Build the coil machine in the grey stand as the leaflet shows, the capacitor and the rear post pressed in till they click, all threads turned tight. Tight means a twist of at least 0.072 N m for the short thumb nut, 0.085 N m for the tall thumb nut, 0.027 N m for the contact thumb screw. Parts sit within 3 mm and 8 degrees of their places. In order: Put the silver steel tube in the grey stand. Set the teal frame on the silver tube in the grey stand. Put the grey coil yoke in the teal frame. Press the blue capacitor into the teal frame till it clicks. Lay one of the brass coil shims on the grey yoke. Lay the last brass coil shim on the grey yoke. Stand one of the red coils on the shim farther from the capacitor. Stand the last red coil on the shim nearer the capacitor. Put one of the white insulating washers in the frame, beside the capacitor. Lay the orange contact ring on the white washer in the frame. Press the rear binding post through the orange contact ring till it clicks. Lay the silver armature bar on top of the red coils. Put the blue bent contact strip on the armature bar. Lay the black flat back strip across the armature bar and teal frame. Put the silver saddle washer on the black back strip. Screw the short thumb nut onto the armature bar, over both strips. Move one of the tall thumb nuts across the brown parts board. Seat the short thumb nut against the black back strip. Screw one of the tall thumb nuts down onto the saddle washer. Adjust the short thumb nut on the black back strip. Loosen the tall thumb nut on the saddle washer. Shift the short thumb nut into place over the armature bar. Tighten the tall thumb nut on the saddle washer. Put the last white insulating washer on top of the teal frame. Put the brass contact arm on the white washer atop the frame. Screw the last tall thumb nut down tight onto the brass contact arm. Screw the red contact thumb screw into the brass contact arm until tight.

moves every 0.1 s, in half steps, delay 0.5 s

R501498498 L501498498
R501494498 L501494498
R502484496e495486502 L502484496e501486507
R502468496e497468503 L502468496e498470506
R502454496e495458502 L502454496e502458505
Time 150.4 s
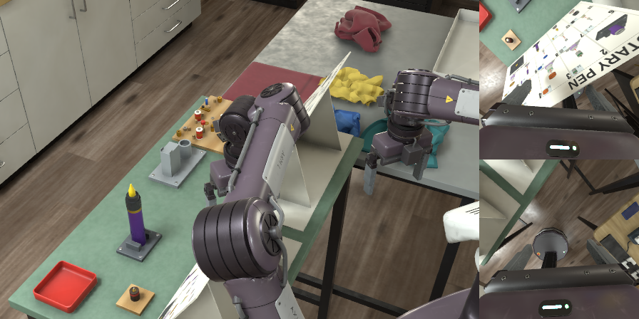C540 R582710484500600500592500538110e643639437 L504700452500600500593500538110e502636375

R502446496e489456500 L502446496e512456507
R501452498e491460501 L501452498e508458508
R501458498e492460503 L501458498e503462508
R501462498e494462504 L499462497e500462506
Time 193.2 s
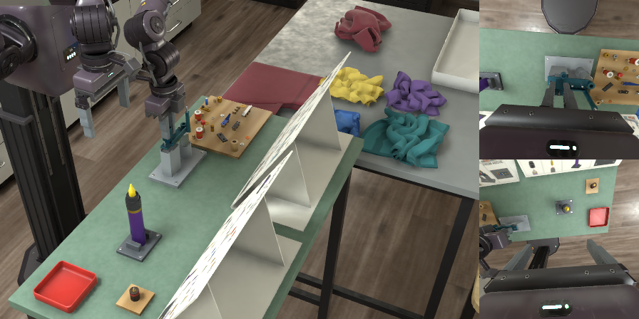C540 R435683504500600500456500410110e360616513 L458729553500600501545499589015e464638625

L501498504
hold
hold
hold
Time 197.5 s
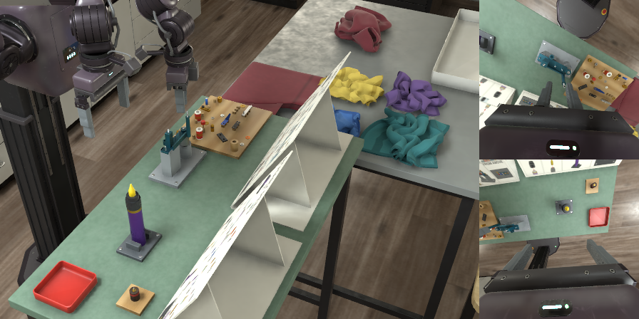C540 R435683504500600500456500410110e360616513 L468715564500600499498501600027e463629637

L535546544499410498500e529542525
L531554538500410500500e527544521
L527562533500410500500e526548517
L522574529500412500500e526554511
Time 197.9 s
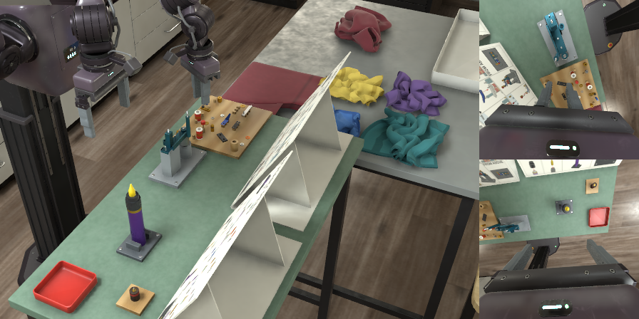C540 R435683504500600500456500410110e359616513 L479718576500600500435500576027e468630648

L515580522500418500500e525556505
L509576516499432498500
L505566509499450498500
L502552506500474500500
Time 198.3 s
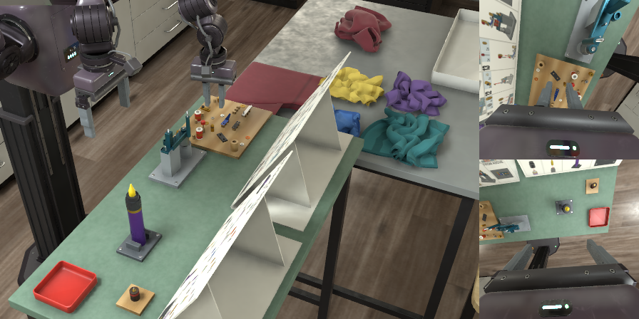C540 R435683504500600500456500410110e359616513 L487730585500600500401500516027e474639655

L499540503
L496522501
hold
hold
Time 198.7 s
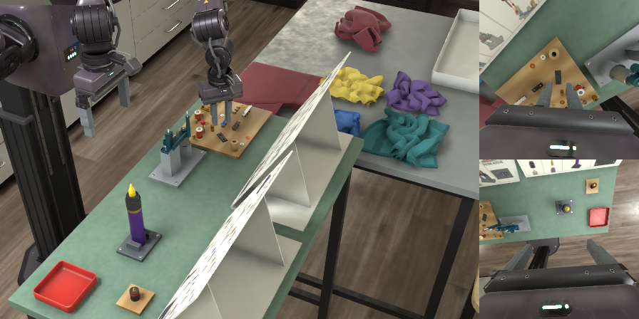C540 R435683504500600500456500410110e359616513 L491747589501600500408501460027e480651658

hold
hold
hold
L498498501
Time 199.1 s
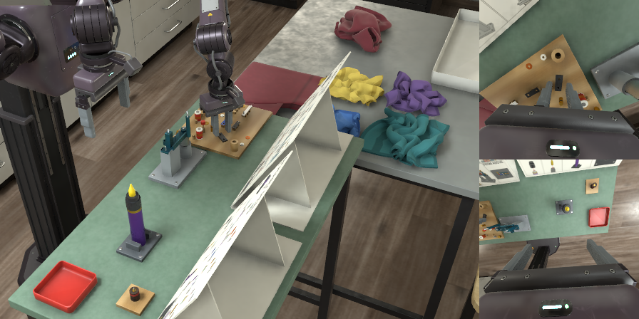C540 R435683504500600500456500410110e359616513 L491754589500600501412500453027e481656656

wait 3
L499500503
L501504502
L501508502
L500510500
L498510501
L499508503
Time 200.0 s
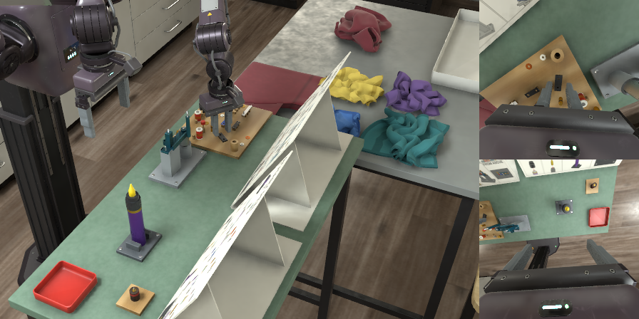C540 R435683504500600500456500410110e359616513 L491754589500600500411500454027e481656656

L499508503
L498508501
L498508501
L499508503
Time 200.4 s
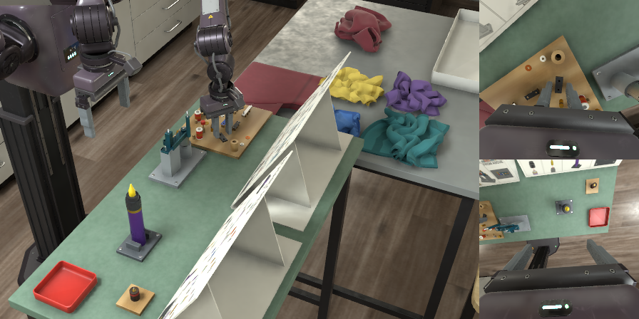C540 R435683504500600500456500410110e359616513 L491756588500600500411500453027e481657656

L499510503
L499510503
L499498503
hold
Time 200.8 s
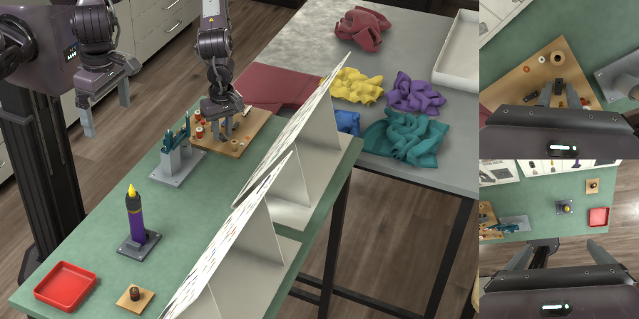C540 R435683504500600500456500410110e359616513 L491758588500600500411500454027e482658655

hold
hold
hold
hold
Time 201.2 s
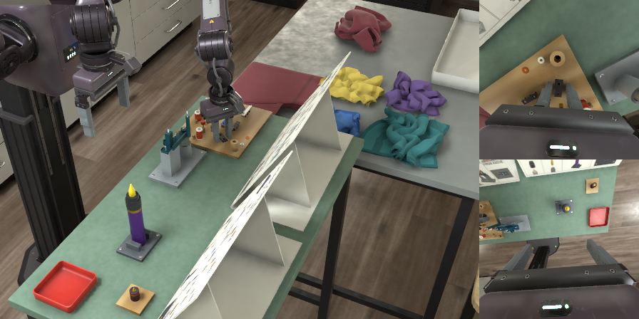C540 R435683504500600500456500410110e359616513 L491759588500600500411500454027e482659655

L499500503500500500490
L499500503
hold
hold
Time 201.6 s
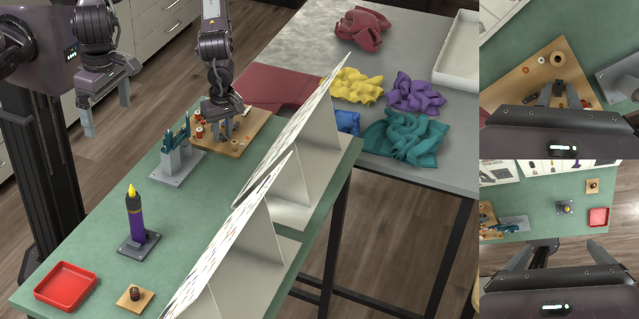C540 R435683504500600500456500410110e359616513 L491759588500600500411500454027e482659655

hold
hold
L499498503500500500493
hold
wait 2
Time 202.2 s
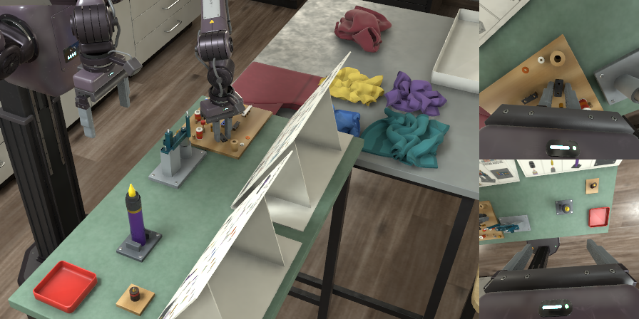C540 R435683504500600500456500410110e359616513 L491759588500600500411500454017e482659655

L498478501500502500492
L496452501500504500500
L493426498498514501500
L490412495500526500500e485450500
L486406488500536500500e474428489
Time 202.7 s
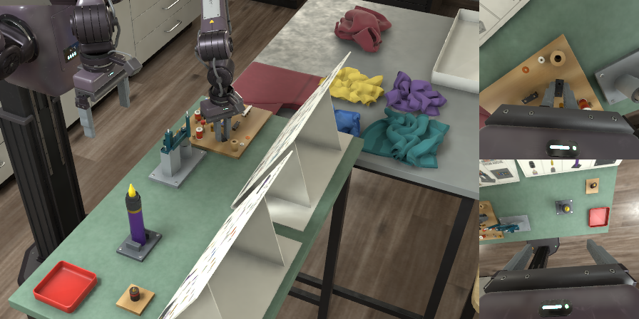C540 R435683504500600500456500410110e359616513 L491759589500600501411501454016e482659655

L478408482500540500500e470428484
L472416477500540500500e473442479
L468424472500542500500e466442473
L462434466501542502500e464446465
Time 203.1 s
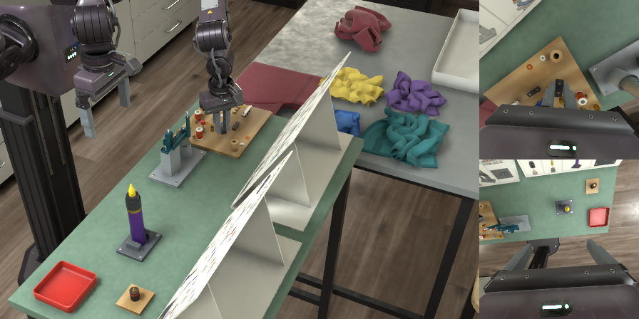C540 R435683504500600500456500410110e359616513 L491752588500600500410500456015e481655657

L454442460501540502500e467460462
L445452450500542500500
L438464444500542500500
L435484441498536501500
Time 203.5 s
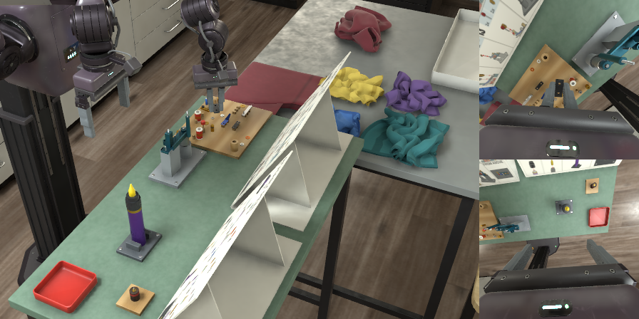C540 R435683504500600500456500410110e359616513 L486730584501600500401501486015e475640655

L436508445498530501500
L454532460500522500500
L472550477500512500500e501520462
L489558491498504501500e509524476
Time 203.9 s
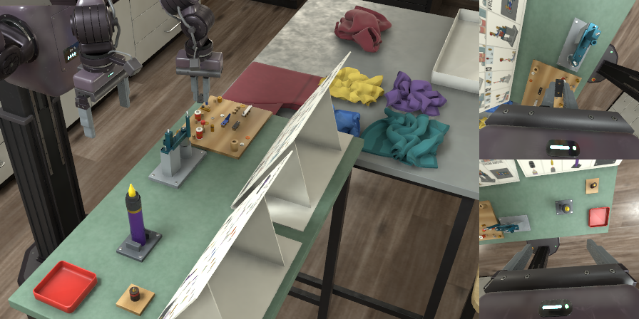C540 R435683504500600500456500410110e360616513 L476717575500600500402500519015e467630648

L496558501e519534486
L497548505e520534490
L499532504e512524490
L499514503
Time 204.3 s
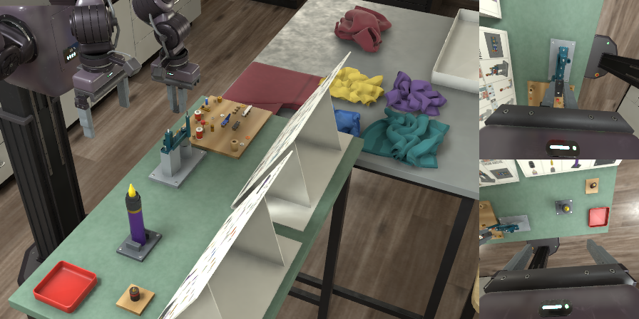C540 R435683504500600500456500410110e360616513 L463718562500600500409500542015e463630636

hold
hold
hold
hold
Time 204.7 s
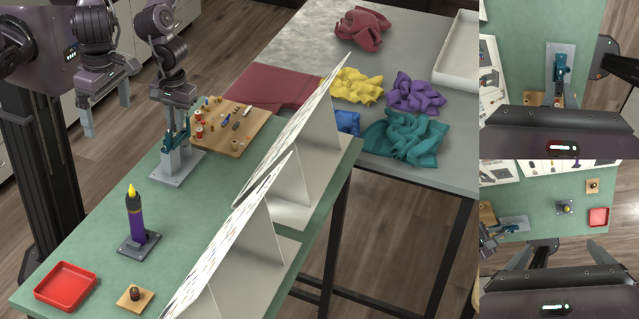C540 R435683504500600500456500410110e360616513 L462731561500600500410500543015e467636632

hold
hold
L499500504
hold
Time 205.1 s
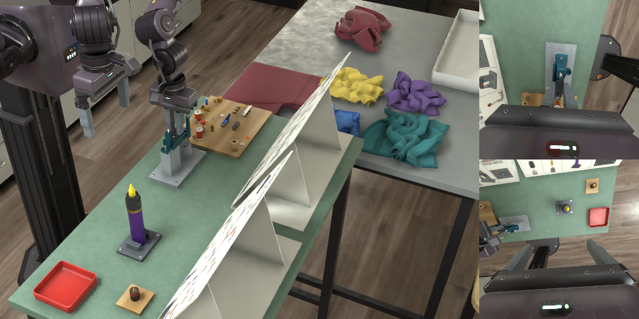C540 R435683504500600500456500410110e359616513 L462733561500600500410500543015e467637632

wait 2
L499500503500502500500
L499502503
L499504503
L499506503
L499506503
L499506503
